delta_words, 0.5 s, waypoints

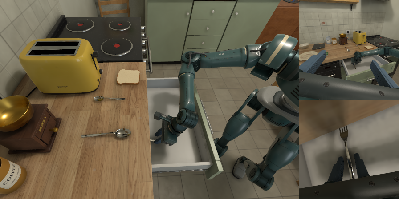R 48 663 307, -47 88 4, 10 1 100, 27. L 519 250 111, -96 9 27, 28 25 92, 110. Camera 697, 2 78 63, 100 -2 0

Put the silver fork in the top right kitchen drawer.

R left 8 down 19 away 1 cw 1 tipright 1 close 3
